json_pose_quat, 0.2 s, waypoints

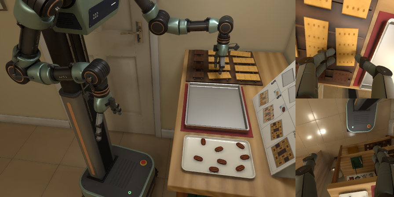R 202 -240 98, 0 0 -100, 0 100 0, 126, tips 0 -75 146, 12 74 147, -12 74 147. L 546 337 63, 0 0 -100, 31 -95 0, 46, tips 0 32 145, 12 -31 147, -12 -31 147. Base. Camera 614 -775 728, -32 72 -62, 93 36 -6
{"right": {"position": [0.202, -0.240, 0.098], "rotation": [0.000, 0.000, 1.000, -0.001], "gripper": 0.126, "thumb": [0.000, -0.075, 0.146], "index": [0.012, 0.074, 0.147], "middle": [-0.012, 0.074, 0.147]}, "left": {"position": [0.546, 0.337, 0.063], "rotation": [0.001, -0.987, -0.159, 0.001], "gripper": 0.046, "thumb": [0.000, 0.032, 0.145], "index": [0.012, -0.031, 0.147], "middle": [-0.012, -0.031, 0.147]}, "base": [0.000, 0.000, 0.000]}

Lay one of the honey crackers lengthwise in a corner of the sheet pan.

{"right": {"position": [0.203, -0.240, 0.098]}, "left": {"position": [0.552, 0.336, 0.044], "rotation": [0.001, -0.986, -0.169, 0.000], "thumb": [0.000, 0.032, 0.146]}}
